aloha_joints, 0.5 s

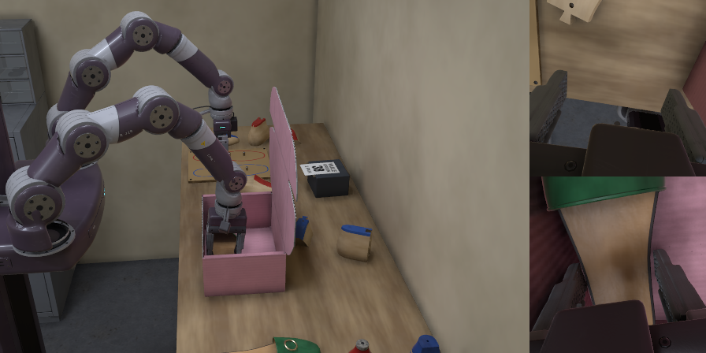R joints -21 45 22 80 4 39 -74, 456 -23 46, -11 0 -99, 99 4 -11, 67. L joints 16 28 17 91 0 45 -16, 471 307 171, 0 0 -100, 1 -100 0, 94. Torso joints 711. Base. Camera 421 -1293 949, 10 88 -47, 99 -11 0
[0.280, 0.487, 0.291, 1.582, 0.004, 0.781, -0.276, 1.00, -0.375, 0.787, 0.381, 1.397, 0.067, 0.675, -1.288, 0.71, 0.711, 0.000, 0.000, 0.000]

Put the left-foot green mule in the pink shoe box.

[0.281, 0.488, 0.291, 1.582, 0.004, 0.781, -0.276, 0.99, -0.374, 0.814, 0.388, 1.383, 0.064, 0.654, -1.286, 0.48, 0.711, 0.000, 0.000, 0.000]
